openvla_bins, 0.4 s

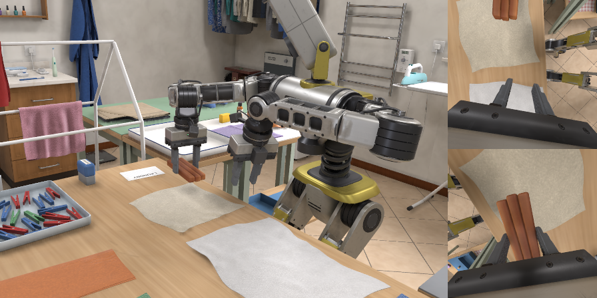R -111 53 1232, -4 94 33, -85 14 -50, 53. L 51 76 1069, -19 83 52, 91 -4 41, 41. Base. Camera 549, 4 -95 -32

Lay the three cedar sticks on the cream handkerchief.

131 153 81 130 89 115 108 147 150 112 144 70 107 79 128 128 128
